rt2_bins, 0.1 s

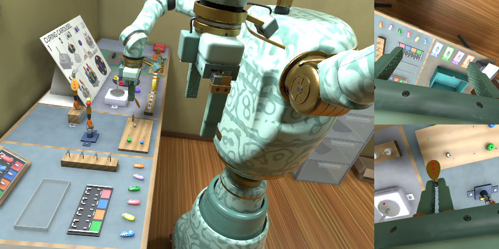R 429 -216 120, -1 0 -100, 17 99 0, 8. L 339 312 382, 0 0 -100, 0 100 0, 110. Base. Camera 456 663 578, -24 -81 -53, -97 18 16

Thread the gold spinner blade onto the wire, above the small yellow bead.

0 138 135 141 128 129 128 255 128 128 128 128 128 128 0 128 128 128
